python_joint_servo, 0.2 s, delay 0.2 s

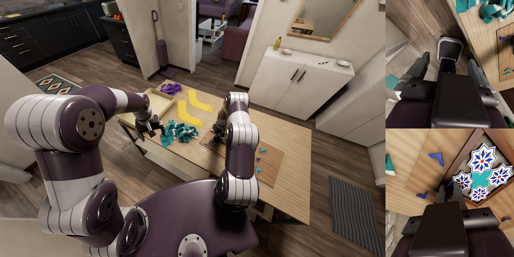R joints 23 59 19 77 0 25 -20, 469 -364 59, -1 0 -100, -6 -100 0, 20. L joints -20 17 9 107 0 48 20, 409 62 333, 0 0 -100, 0 -100 0, 94. Torso joints 770. Base. Camera 13 -23 876, 57 -17 -81, -29 -96 0
right.servo_j([0.405, 1.029, 0.331, 1.347, -0.004, 0.440, -0.343])
right.gripper.move(0.020)
left.servo_j([-0.347, 0.290, 0.157, 1.859, 0.000, 0.836, 0.347])
left.gripper.move(0.094)
torso.move(0.770)
base.move(0.000, 0.000, 0.000)

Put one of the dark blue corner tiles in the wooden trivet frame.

right.servo_j([0.406, 1.046, 0.332, 1.334, -0.003, 0.433, -0.342])
right.gripper.move(0.016)
